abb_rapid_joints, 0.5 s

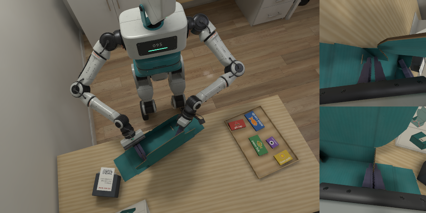R joints 47 49 -67 99 -150 37 41, 623 -183 29, 74 30 -61, 38 -92 0, 2. L joints 58 32 -76 101 -132 54 114, 543 10 30, 45 -46 -77, 54 -55 64, 10. Torso joints 348. Base. Camera 865 -61 1174, -43 1 -90, 18 98 -7
T_ROB_R: MoveAbsJ [46.6,48.8,-66.5,98.9,-150.0,37.5,40.6], vmax, fine, tool0;
T_ROB_R: g_MoveTo 2.4;
T_ROB_L: MoveAbsJ [57.8,32.4,-75.5,100.8,-131.9,54.0,113.6], vmax, fine, tool0;
T_ROB_L: g_MoveTo 10.2;
Set_torso [348.3];
Set_base [0.0,0.0,0.0];

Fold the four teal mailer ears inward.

T_ROB_R: MoveAbsJ [46.2,48.6,-66.3,98.9,-150.8,37.7,41.2], vmax, fine, tool0;
T_ROB_R: g_MoveTo 0.4;
T_ROB_L: MoveAbsJ [57.8,28.0,-74.4,96.5,-136.1,56.4,119.1], vmax, fine, tool0;
T_ROB_L: g_MoveTo 10.4;
Set_base [0.2,0.0,0.0];
